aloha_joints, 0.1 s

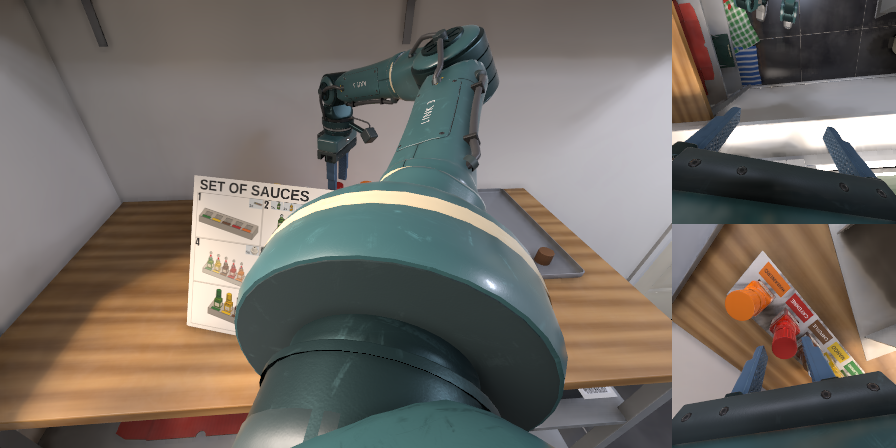R joints 29 112 -59 67 -61 73 149, 213 -738 1038, 0 -1 -100, 21 98 -1, 46. L joints 135 35 -114 86 126 -97 46, 459 189 1254, 0 0 -100, 0 100 0, 110. Torso joints 454. Base. Head -76 36. Camera 51 -85 1398, 20 -78 -59, -97 -25 0
[2.364, 0.607, -1.986, 1.507, 2.196, -1.696, 0.802, 1.00, 0.500, 1.949, -1.022, 1.162, -1.061, 1.274, 2.598, 0.42, 0.454, 0.000, 0.000, 0.000, -1.322, 0.633]

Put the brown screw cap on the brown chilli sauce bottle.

[2.365, 0.608, -1.986, 1.509, 2.195, -1.695, 0.803, 1.00, 0.541, 2.011, -1.060, 1.187, -1.062, 1.322, 2.531, 0.42, 0.455, 0.000, 0.000, 0.000, -1.322, 0.633]
